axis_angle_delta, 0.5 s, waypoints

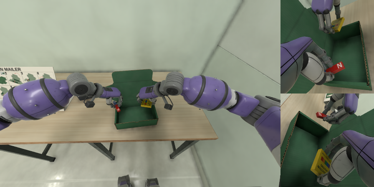R 411 -91 150, 25 -11 -96, 40 92 0, 51, tips 15 10 125, 24 78 125, 6 75 126, -10 43 56. L 412 78 149, 0 0 -100, -47 88 0, 11, tips 15 -32 124, 24 -56 126, 7 -58 125, -10 -43 56. Base. Camera 87 -11 571, 68 -9 -73, -14 -99 0

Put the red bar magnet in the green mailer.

right position: -0.1 0.0 0.0; gripper: 3.6; thumb: 0.1 2.0 -0.2; index: -0.1 -1.2 -0.2; middle: 0.0 -0.7 -0.1; ring: 0.0 0.0 0.0
left position: 0.0 0.0 0.0; gripper: 0.0; thumb: 0.4 -2.1 -0.7; index: -0.3 1.3 -0.4; middle: -0.1 0.7 -0.3; ring: 0.0 0.0 0.0
base: 0.0 -1.5 0.1
